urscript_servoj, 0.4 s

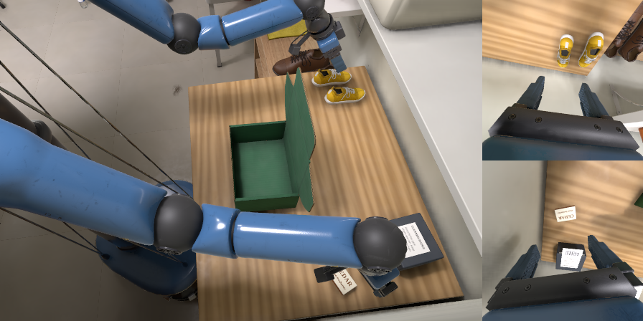R joints 11 40 65 3 -93 -38, 691 -324 188, 20 1 -98, -45 89 -9, 94. L joints 5 35 70 0 -74 0, 747 269 198, 51 4 -86, -9 100 0, 68. Torso joints 817. Base. Camera 460 -423 868, -2 48 -88, 100 -4 -4
servoj([0.1909, 0.6909, 1.1262, 0.0437, -1.6179, -0.6573]) # right
rq_move(0) # right
servoj([0.0797, 0.6119, 1.2140, -0.0011, -1.2884, 0.0076]) # left
rq_move(70) # left
set_torso([0.817])
set_base([0.000, 0.000, 0.0000])

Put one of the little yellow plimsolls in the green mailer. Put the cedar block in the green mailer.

servoj([0.1909, 0.6884, 1.1311, 0.0442, -1.6198, -0.6569]) # right
servoj([0.0725, 0.6633, 1.1208, -0.0101, -1.2259, 0.0207]) # left
set_base([0.000, 0.000, -0.0003])
